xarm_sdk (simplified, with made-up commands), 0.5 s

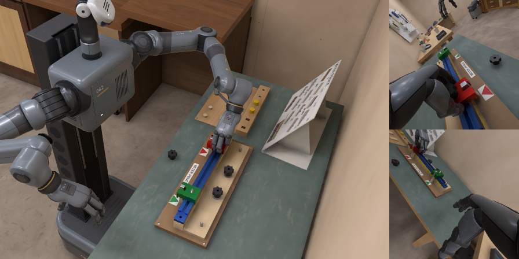R 339 -421 182, 0 0 -100, 91 42 0, 96, tips 17 -13 122, 29 106 123, 6 107 125, -18 107 121. L 522 126 85, 1 0 -100, -10 99 0, 44, tips 17 -16 124, 26 -76 125, 6 -76 125, -13 -40 59. Camera 907 -858 1179, -32 64 -70, 86 50 6
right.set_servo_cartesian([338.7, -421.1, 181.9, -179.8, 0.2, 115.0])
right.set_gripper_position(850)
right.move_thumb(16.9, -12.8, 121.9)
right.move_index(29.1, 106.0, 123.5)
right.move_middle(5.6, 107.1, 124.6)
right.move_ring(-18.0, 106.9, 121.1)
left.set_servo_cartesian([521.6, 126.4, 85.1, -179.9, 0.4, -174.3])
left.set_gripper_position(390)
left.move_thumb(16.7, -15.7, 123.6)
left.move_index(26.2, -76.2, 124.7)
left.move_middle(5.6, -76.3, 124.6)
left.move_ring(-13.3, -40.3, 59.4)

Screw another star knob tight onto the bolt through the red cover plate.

right.move_thumb(16.8, -12.7, 121.9)
right.move_index(29.1, 105.9, 123.5)
right.move_middle(5.6, 107.0, 124.6)
right.move_ring(-18.0, 106.8, 121.1)
left.set_servo_cartesian([521.2, 129.0, 85.0, -179.9, 0.4, -174.3])
left.set_gripper_position(257)
left.move_thumb(19.0, -42.5, 117.6)
left.move_index(25.3, -62.0, 122.3)
left.move_middle(5.6, -63.1, 121.3)
left.move_ring(-13.3, -41.3, 57.8)
